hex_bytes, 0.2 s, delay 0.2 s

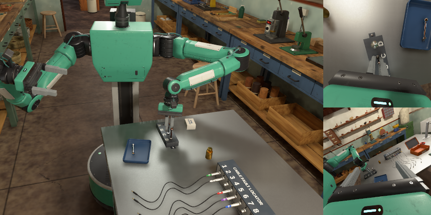R -336 411 843, 99 17 2, -2 20 -98, 110. L 62 743 1054, -3 96 -26, -99 0 11, 10. Camera 792, 2 51 86, 100 -4 0

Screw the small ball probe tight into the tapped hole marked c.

7FE8027FA8008008000008098288079647FF2C5E7F
